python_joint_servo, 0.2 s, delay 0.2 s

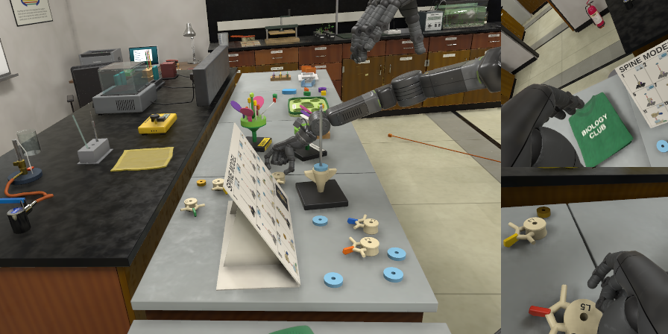R joints 51 61 -67 50 78 -24 50, 576 -597 42, 38 32 -87, 65 -76 0, 38, tips 15 10 113, 15 83 114, 6 44 74, -10 40 66, -21 39 60. L joints 108 6 -58 74 62 -111 57, 500 -5 522, 0 0 -100, -100 0 0, 96, tips 15 12 123, 21 -106 124, 4 -106 125, -13 -107 122, -28 -104 102. Torso joints 387. Base. Camera 857 669 638, -13 -90 -40, -98 18 -7
right.servo_j([0.892, 1.057, -1.162, 0.867, 1.357, -0.411, 0.881])
right.gripper.move(0.038)
right.move_thumb(0.015, 0.010, 0.113)
right.move_index(0.015, 0.083, 0.114)
right.move_middle(0.006, 0.044, 0.074)
right.move_ring(-0.010, 0.040, 0.066)
right.move_little(-0.021, 0.039, 0.060)
left.servo_j([1.891, 0.108, -1.005, 1.284, 1.078, -1.945, 0.990])
left.gripper.move(0.096)
left.move_thumb(0.015, 0.012, 0.123)
left.move_index(0.021, -0.106, 0.124)
left.move_middle(0.004, -0.106, 0.125)
left.move_ring(-0.013, -0.107, 0.122)
left.move_little(-0.028, -0.104, 0.102)
torso.move(0.387)
base.move(0.000, 0.000, 0.000)

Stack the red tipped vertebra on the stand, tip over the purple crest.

right.servo_j([0.861, 1.007, -1.146, 0.792, 1.407, -0.373, 0.806])
right.move_thumb(0.015, 0.011, 0.113)
